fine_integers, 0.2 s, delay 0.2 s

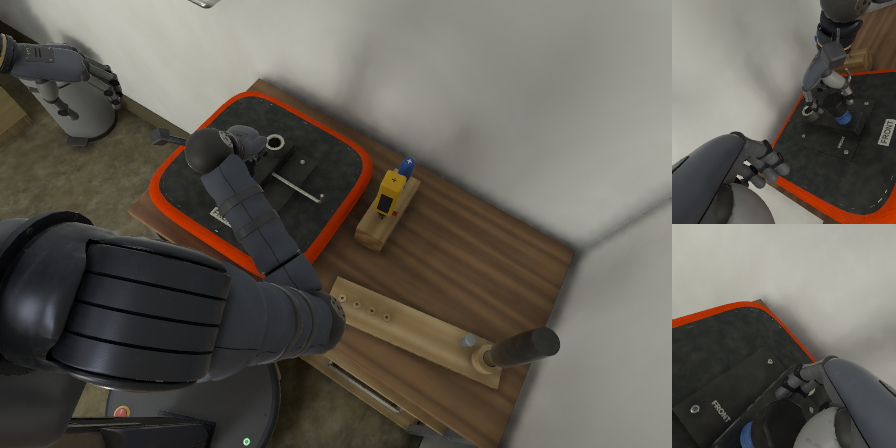R 464 -118 168, 0 0 -100, 100 -7 0, 56, tips 14 11 124, 24 82 125, 7 82 126, -10 39 64, -21 39 58. L 441 132 299, 6 -9 -99, -54 84 -10, 61, tips 15 -9 125, 21 -85 126, 4 -85 125, -12 -86 122, -27 -88 109. Base. Camera 22 -361 902, 43 3 -90, 19 -98 6
46371,-11843,16826,22946,21445,55,5560,1443,1150,12413,2395,8215,12544,663,8204,12556,-969,3923,6431,-2103,3885,5820,44088,13207,29939,-8753,29802,-1546,6116,1462,-891,12467,2096,-8496,12570,411,-8518,12531,-1239,-8597,12163,-2720,-8775,10938,0,0,0

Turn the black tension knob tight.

46370,-11904,16819,22992,21395,24,3466,1541,1648,12413,2395,7716,12544,662,7581,12558,-972,3966,6511,-2104,3889,5901,44070,13139,29967,-8750,29798,-1542,6118,1471,-858,12467,2093,-8574,12573,409,-8511,12535,-1243,-8577,12162,-2716,-8758,10943,-2,-4,-2
